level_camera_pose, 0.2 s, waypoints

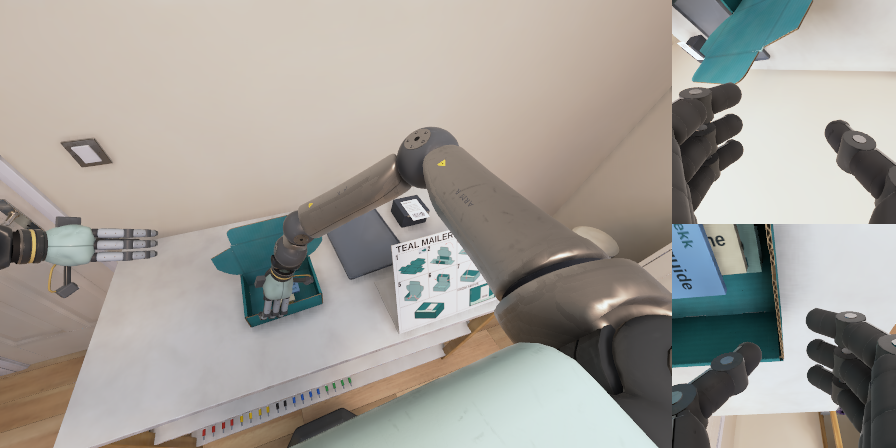R -192 680 316, -37 92 -15, 35 -1 -94, 31, tips 0 -25 145, 23 24 146, 0 24 147, -23 24 146. L -446 446 353, 51 65 56, -86 38 34, 58, tips 0 39 145, 23 -37 146, 0 -37 146, -23 -37 147. Base. Head -20 47. Camera 1600, 0 73 68, 100 0 0
R452670329463592485535499406031t500500500i500500500m500500500r500500500 L389611338551565556414538534058t500500500i500500500m500500500r500500500 B500500500 E500500

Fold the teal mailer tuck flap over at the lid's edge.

R452670329463592485535499406032i500501500m500501500r500501500 L392615341556561556422562511060t500501500r500499500
